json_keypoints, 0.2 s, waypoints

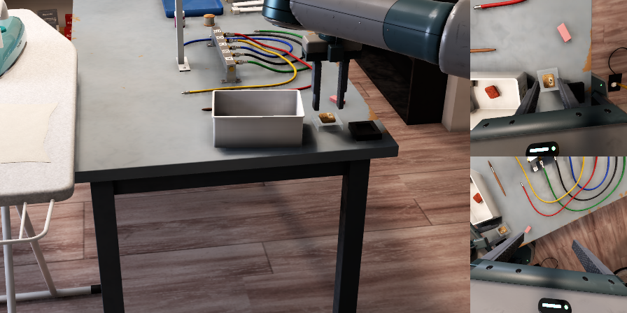R 590 -418 249, 0 0 -100, 0 -100 0, 128. L 526 -177 56, 0 0 -100, -82 -57 -1, 47. Camera -14 1431 838, 38 -79 -48, -90 -44 0
{"right": {"points": [590.1, -418.6, 369.2, 589.8, -344.4, 249.4, 589.8, -492.4, 249.1]}, "left": {"points": [525.2, -177.5, 175.7, 498.1, -196.0, 55.5, 553.1, -157.9, 55.8]}}

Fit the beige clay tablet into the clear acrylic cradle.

{"right": {"points": [589.5, -418.6, 369.5, 589.3, -344.5, 249.5, 589.3, -492.5, 249.4]}, "left": {"points": [524.9, -177.0, 239.3, 491.1, -199.9, 119.1, 559.2, -152.6, 119.6]}}
